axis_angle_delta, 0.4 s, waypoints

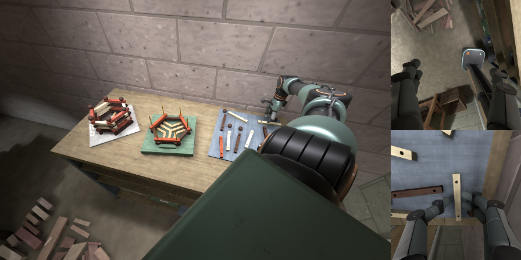R 245 -797 926, 0 0 -100, 55 -83 0, 21, tips 0 -20 145, 12 18 146, -12 18 146. L 379 351 1323, 0 0 -100, 0 -100 0, 126, tips 0 75 145, 12 -74 147, -12 -74 147. Base. Head -45 50. Camera 106 -56 1564, 45 -45 -77, -71 -71 0

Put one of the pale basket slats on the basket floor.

right position: 0.1 -0.2 -2.3; gripper: 2.0; thumb: 0.0 0.0 0.0; index: 0.0 0.0 0.0; middle: 0.0 0.0 0.0
left position: 0.0 0.0 0.0; rotation: -0.63 0.78 0.01 0.1
base: 0.0 0.0 0.0
head: 0.1 -0.1
